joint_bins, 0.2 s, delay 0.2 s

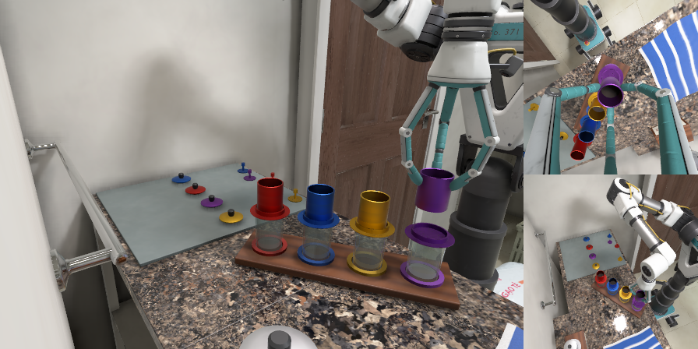R joints 117 20 -102 132 108 -73 76, 356 45 1116, 0 0 -100, 87 50 0, 44, tips 0 -29 199, 24 14 199, -25 14 199. Torso joints 451. Base. Camera 880 296 1310, -55 -76 -35, -81 58 1

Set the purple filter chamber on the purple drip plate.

126 127 126 128 125 129 129 43 128 128 128 128 128 128 128 128 128 128 128 128 128
